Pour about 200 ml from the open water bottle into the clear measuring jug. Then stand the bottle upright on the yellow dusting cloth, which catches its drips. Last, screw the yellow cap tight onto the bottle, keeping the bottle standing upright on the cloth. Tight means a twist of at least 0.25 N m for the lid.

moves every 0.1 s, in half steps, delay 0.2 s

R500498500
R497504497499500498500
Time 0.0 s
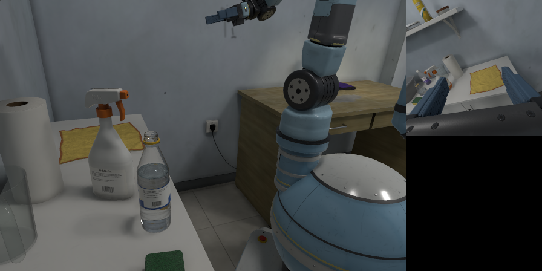C524 R510503532412520458461519590094e600430472

R490514491498498491500
R477532484498498485500
R465550477498496477500
R459566467498496468500
R457578460499496465500
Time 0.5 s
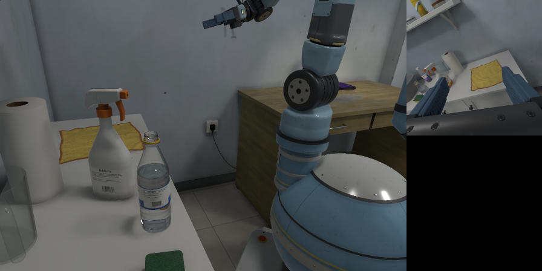C524 R507509529414526456462523589094e599430473

R456584456501496463500
R458586454506496462500
R463586449509498463500
R466586446511498464500
R467586444513498464500
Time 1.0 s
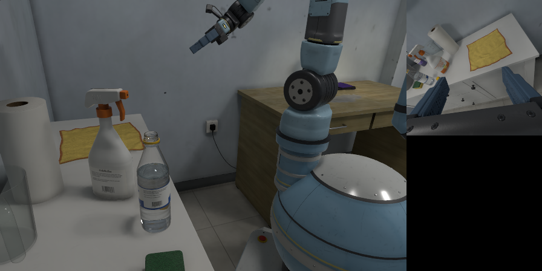C524 R494533517431556454469534589094e592430480

R467586442517498467500
R470584439522496471500
R469580436525496473500
R468574432530498481500
R467568428530498487500
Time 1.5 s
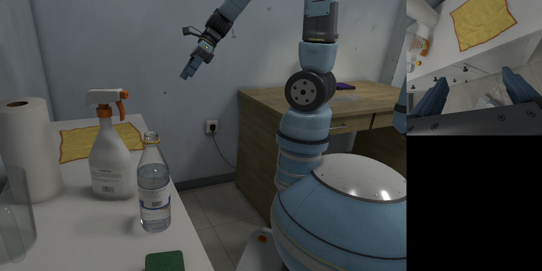C524 R486555502450578462475529593094e584430484

R468558424531496493500
R465550419531494500500
R466538415527494507500
R466526413522494512500
R469516412517492515500
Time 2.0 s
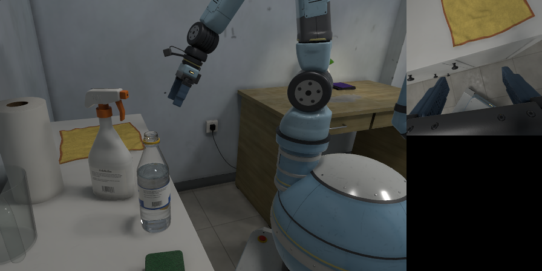C524 R475573480457589486473502596094e569432485

R471510402513490520500
R475504397509490523500e458510495
R480496392504490524500e459510492
R486492385502488525500e459512492
R493490389498488524500e459514492
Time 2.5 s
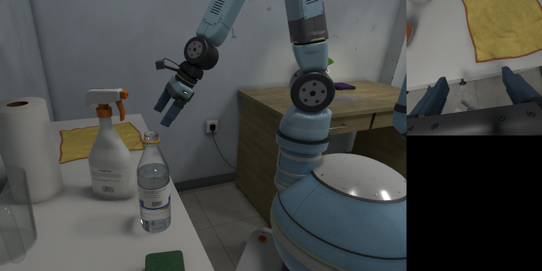C524 R468576456444582492467486593094e560434482

R500486386494486523500e459514490
R506484386490486524500e460514488
R512480388486486523500
R520478388484486521500
R526476389482484520500
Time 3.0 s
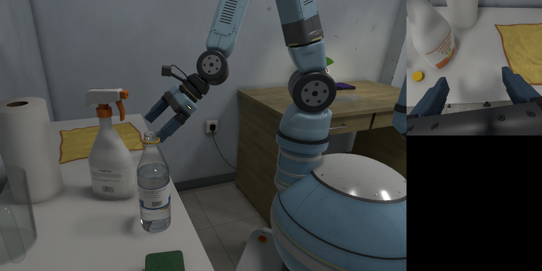C524 R468574426429568482460482590094e549438479

R532474391480484520500
R539472394479484517500
R547468396478484515500
R549468403476484512500
R549472413477486511500
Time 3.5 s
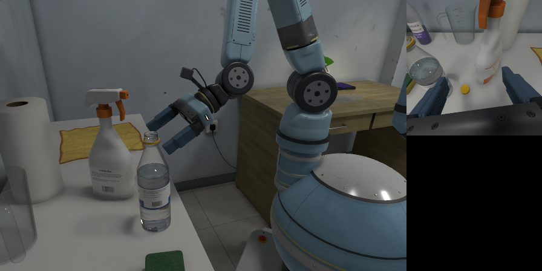C524 R476567396422549461450489586094e540442474

R544476431481488510500
R536480449486490507500
R522486471491492504500
R510492486
hold
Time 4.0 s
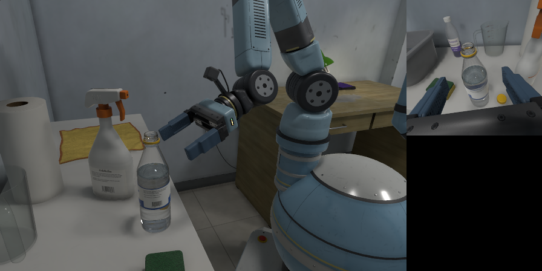C524 R487561377424535445442499581094e533445468

hold
hold
hold
hold
hold
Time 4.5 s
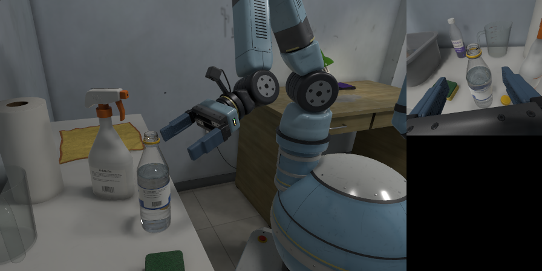C524 R488560376424534444441500580094e533446468

hold
R495510497
R484524490
R472546480
R463562474e409566467
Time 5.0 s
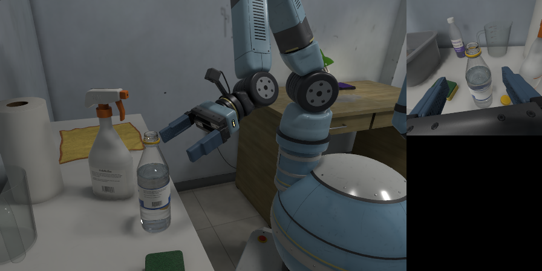C524 R486563376424534444441500580094e528448467

R454578470e400582462
R453582467e402590463
R456576472e419582469
R465560477e440566474
R475542483e461548482
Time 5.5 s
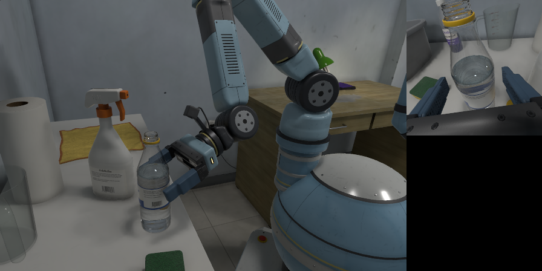C524 R474583368424534444441500580094e504469458

R485528488
R493512494
hold
R500498500
R500498500500500500493
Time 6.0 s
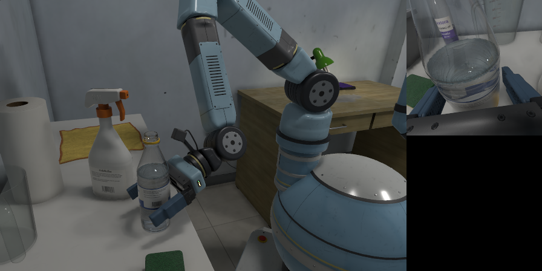C524 R470590365424534444441500580094e498476455

hold
hold
R502498500500500500493
hold
R500498500500500500493
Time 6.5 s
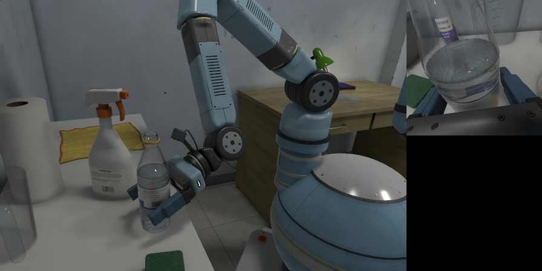C524 R470590365424534444441500580083e498476456

hold
R500496500500500500493
hold
R502498500500500500493
hold
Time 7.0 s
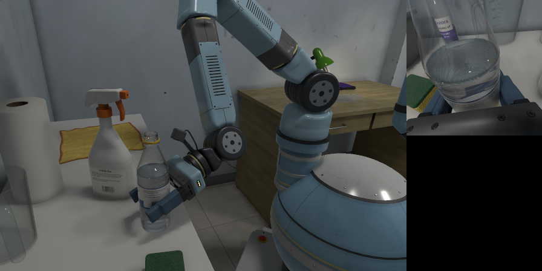C524 R470590365424534444441500580066e498476456

hold
R502498500500500500493
hold
hold
hold
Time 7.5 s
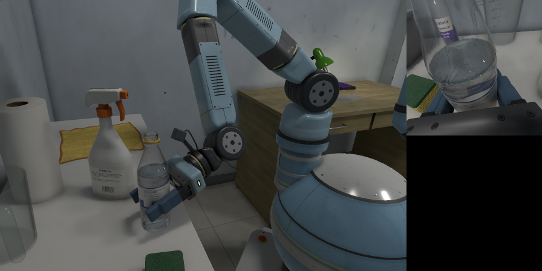C524 R470590365424534444441500580061e498476456

R500484498500500500493
R499470498500500500504
R492454490
R484444481500502500504
R481452477500504500500
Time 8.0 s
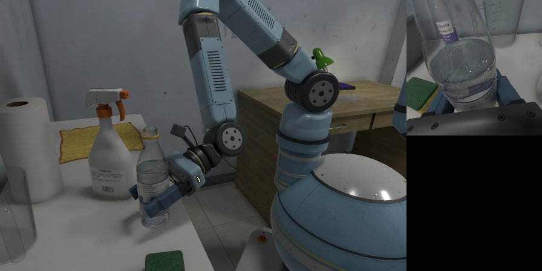C524 R470587365424534444441500580060e500474457

R479468478500508498500
R482484481500508492500
R487490484502506486500
R489494487502506478500
R487494484501508471500
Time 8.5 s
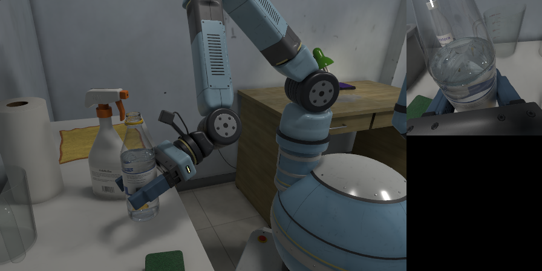C524 R465579360423538448445502583060e505468457

R484494481502510468500e523478498
R485494480501510465500e524480494
R485494480499510465500e523482491
R483492479499510465500e521484489
R485492478499510465500
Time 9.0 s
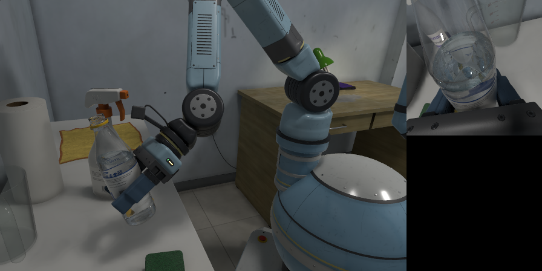C524 R460579354434561455456518588060e511463456

R487492478499510465500
R485490478496510466500e505500489
R486490476496510466500e478516505
R485494480496510466500e458532520
R487492478494510466500e445544529
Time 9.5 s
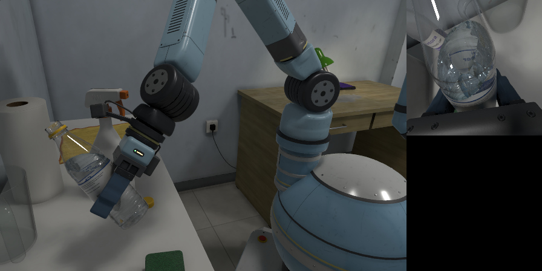C524 R456578349451577459471530591060e514461453

R485490480494510466500e437554536
R487490480494510466500
R487488480493508469500
R486486484494506476500
R485484488496504484500
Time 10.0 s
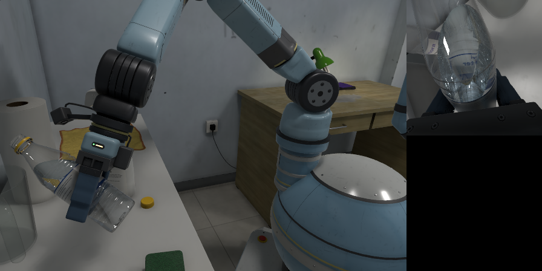C524 R452576343473587458491541591060e500473461

R484484492498502493500
R488486497499502498500
R498492500
hold
hold
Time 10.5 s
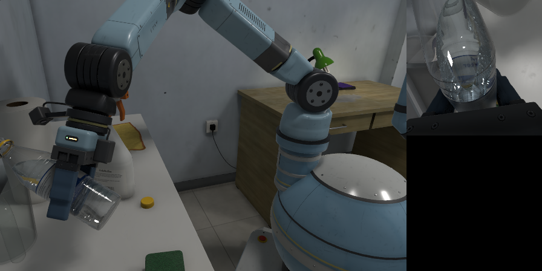C524 R448574341481588456498544590060e493481464

hold
hold
hold
R502494499
hold
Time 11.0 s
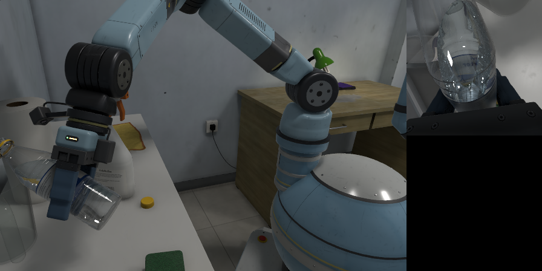C524 R448574340481588456498544590060e493481464

hold
hold
R502494499499500496500
R504494499499500489500
R506494500496500484500
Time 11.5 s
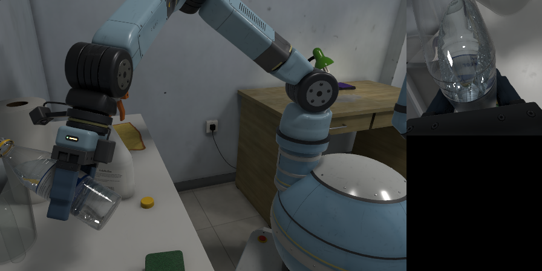C524 R448574340481588456498544590060e493481464

R506492500495500480500
R506488500494500476500
R504484499494500474500
R504484499494500476500
R502486499495500480500
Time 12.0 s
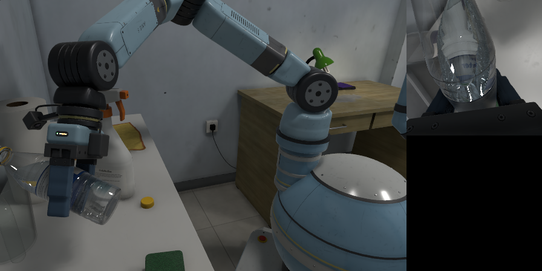C524 R450572340497588452506548588060e487489468

R502488499496500484500
R504488501499500489500
R502488500498500493500
R502488499497500495500
R502490500499500496500
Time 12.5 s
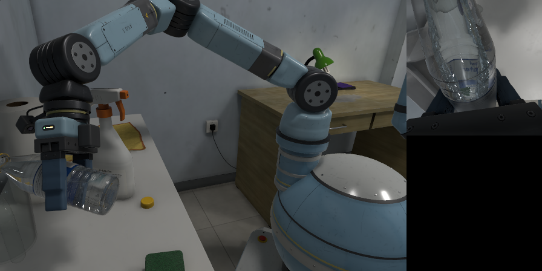C524 R450570340511585449514550586060e482498472

R502490500499500496500
R502490500499500496500
R502492500499500496500
R502492499499500496500
R502490499499500496500
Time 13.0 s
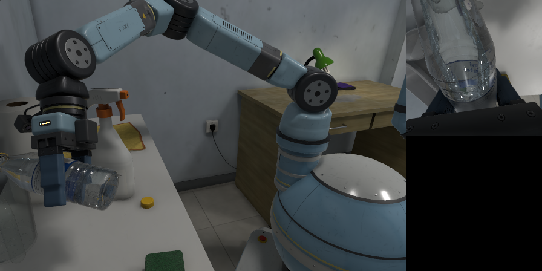C524 R450569340514584448516550585060e481500473

R502490499499500496500
R502490500499500496500
R502492500500500494500
R502490500
R502490500499500496500
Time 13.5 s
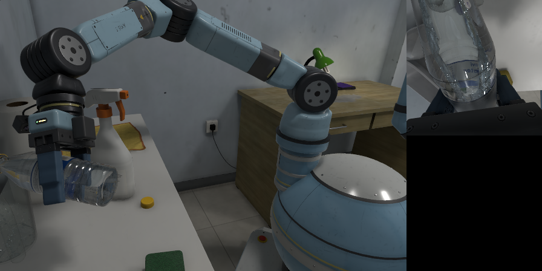C524 R450567340518583447518550585060e480501473

R502490500499500496500
R500492500499500496500
R502490499499498496500e491522504
R502490499499500496500e488528507
R500494500499500498500e490522506
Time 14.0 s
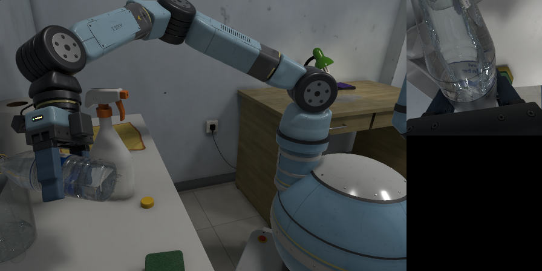C524 R451566339523581446521550584060e478505473

R502494500e495512503
hold
hold
hold
hold
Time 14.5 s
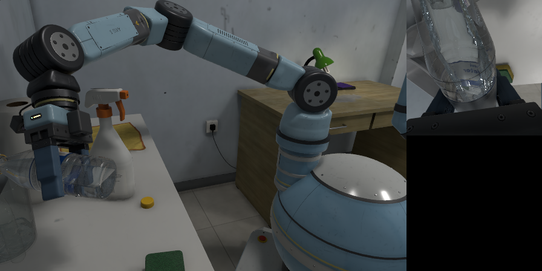C524 R451565340524581446521550584060e477508474

hold
hold
hold
hold
hold
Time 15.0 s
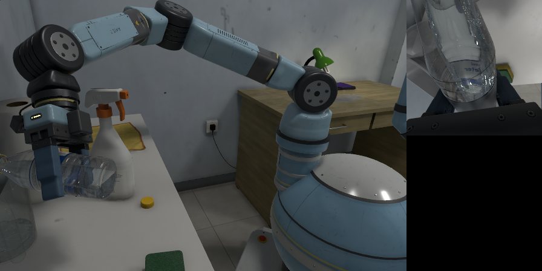C524 R451565340524581446521550584060e477508474

hold
hold
hold
hold
hold
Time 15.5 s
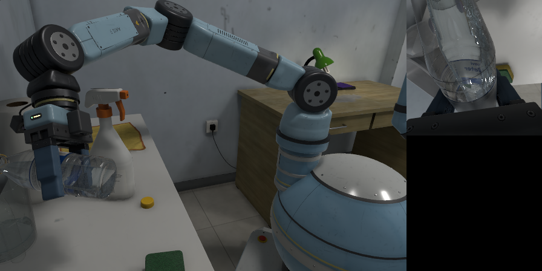C524 R451565340524581446521550584060e477508474

hold
hold
hold
hold
hold
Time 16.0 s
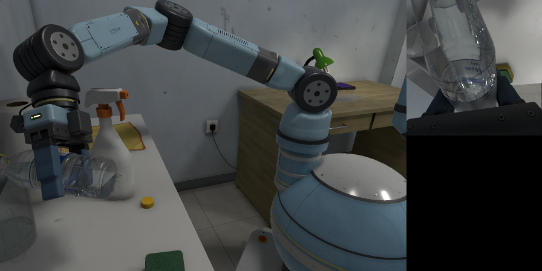C524 R451565340524581446521550584060e477508474

hold
hold
hold
hold
hold
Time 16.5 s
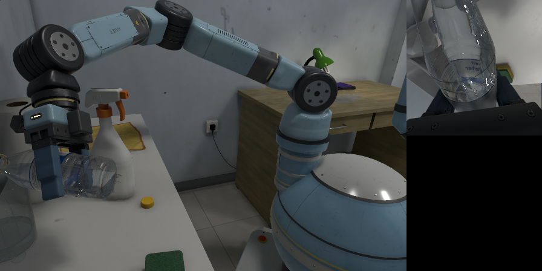C524 R451565340524581446521550584060e477508474

hold
R500504500502500507500
R500512500505500514500
R498518500505500522500
R496522501507500529500
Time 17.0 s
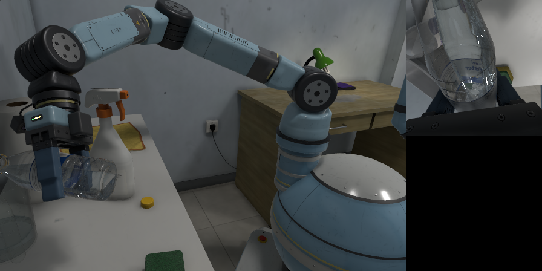C524 R451566340521582447520550584060e477507474

R498522501508500535500
R498518501509500537500
R495512503509502537500
R493506502510502535500
R496500501506500526500
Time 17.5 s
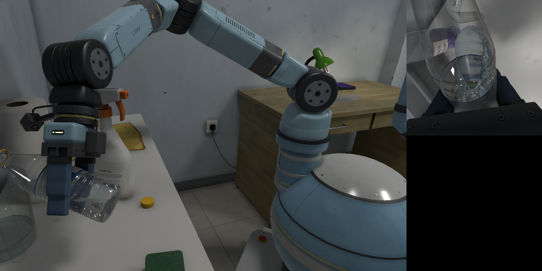C524 R449573340493588453504547588060e485492470

R496498501504500516500
R498498501502500507500
hold
hold
hold
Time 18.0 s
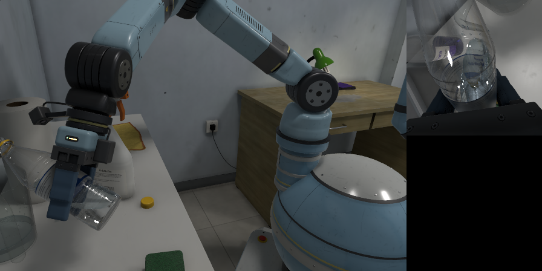C524 R448574340481588456497544590060e490485466

hold
hold
hold
hold
hold
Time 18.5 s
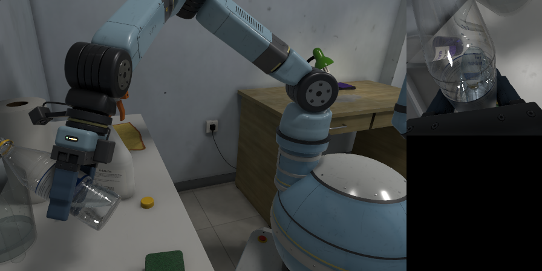C524 R448574340481588456498544590060e490485466

hold
hold
hold
hold
hold
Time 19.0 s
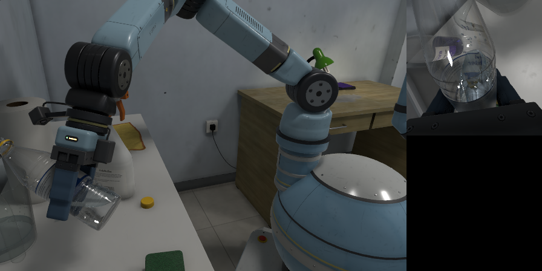C524 R448574340481588456498544590060e490485466

hold
hold
R516496504
R530496512500502500500
R548488523501504504500
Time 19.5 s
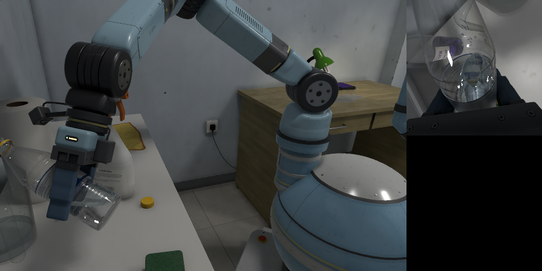C524 R449574340481588456498544590060e491484466

R561478534502506507500
R573468547505508514500e568418517
R574466558507512520500e588406510
R571464561510514527500e614396492
R565464562513514530500e628400477
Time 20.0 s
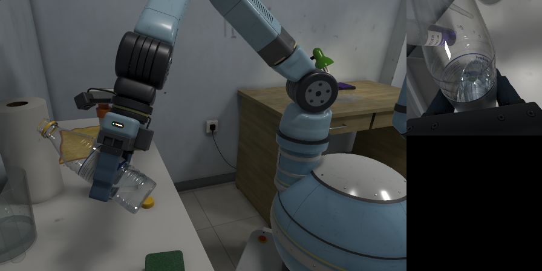C524 R465569351469586460499542591060e507465469

R557468566513516530500e624416476
R554470572514516533500e614432482
R546472580514516533500
R538474586517518531500
R526480593517518529500
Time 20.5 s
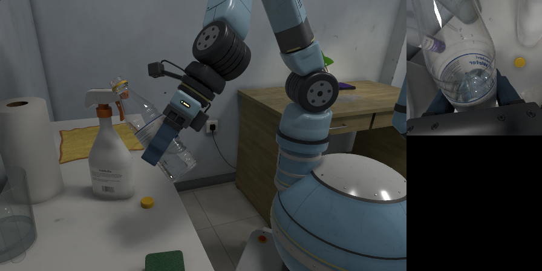C524 R479562367443578474501532595060e533446465

R515486597519518530500
R501492599519518530500
R489496600521516530500
R479498600521516530500
R468500599522516528500
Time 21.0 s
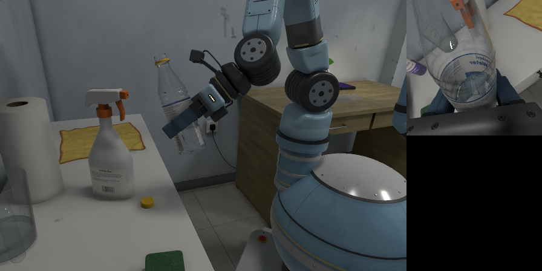C524 R483558393421561496509518598060e551438464

R461504597524516529500
R455506596524514529500
R449510594519514521500
R443512595512514511500
R439518594505514503500
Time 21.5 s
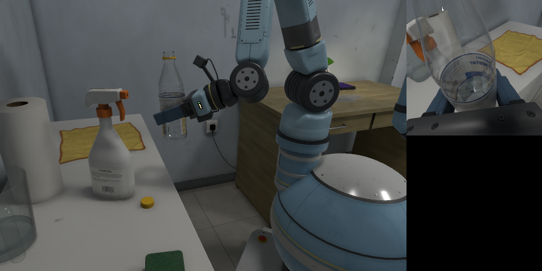C524 R474560419409538517519503598060e545441463

R437518593502512500500
R436518591500510500500
R436516589500510500500
R437518587500510500500
R434518588500510500500
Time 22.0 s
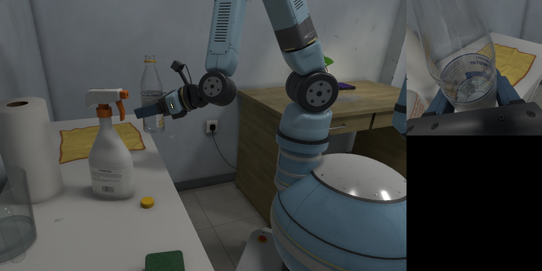C524 R455565446411534529531500595060e533445472

R432518588500508500500
R433518586500506500500
R435520585500506500500
R435522585
R434526582
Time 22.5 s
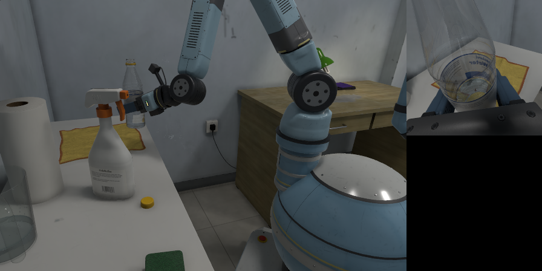C524 R439571468413535535537500593060e525450481

R434530580
R440538573500498500500
R446544565500496500500
R460544545500496500500
R474538528500496500500
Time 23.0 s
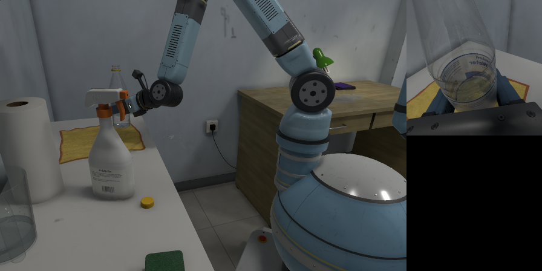C524 R421580489413534535537500593060e514458493

R488530514
R498522508
R502510499
R502502499
hold
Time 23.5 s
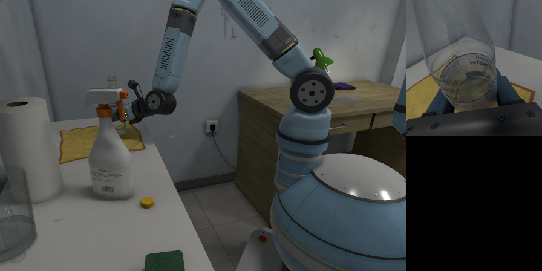C524 R416590495412535533535500594060e506468500

hold
R500496498500500502534
hold
hold
R502496500
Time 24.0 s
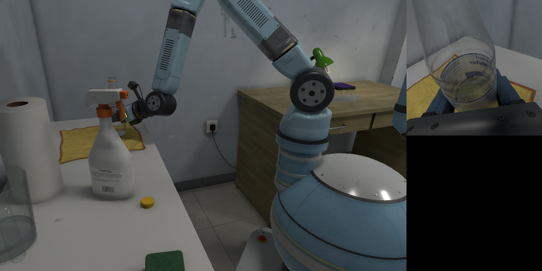C524 R416590495412534533535500594062e505468500

hold
hold
hold
hold
R505496497
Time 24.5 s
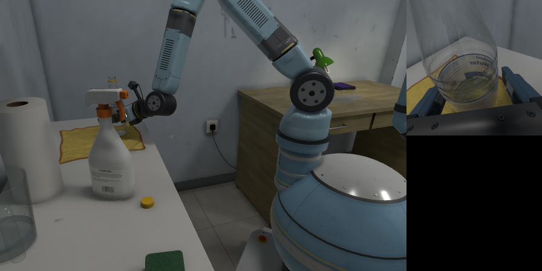C524 R416590495412534533535500594094e505468500

R517492492
R535488484
R556484475500502500500
R571484464500504500500
R581482450500506500500
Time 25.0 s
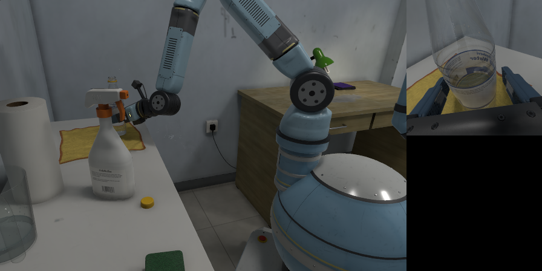C524 R423588492412534533536500593094e508465499

R587484442500506498493
R587488435500508494500
R585494433496510491500
R582496428495510488493
R579498425493510486500
